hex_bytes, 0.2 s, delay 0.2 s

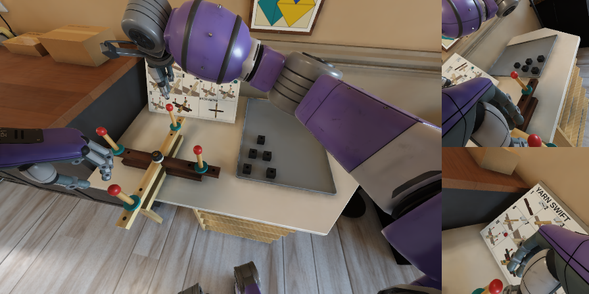R -170 275 425, 0 100 0, -32 0 95, 20, tips 15 29 124, 24 64 125, 6 65 125, -10 41 66. L -245 273 134, 0 100 0, -78 0 -62, 20, tips 15 -30 124, 23 -64 126, 6 -65 125, -10 -40 66. Base. Head -18 53. Camera 499, 0 79 61, 100 0 0

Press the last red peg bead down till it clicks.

7546BC767800800800AF38008008008008008008008008008008008008F090E771800800800B01800800800800800800800800800800800800800800800800800
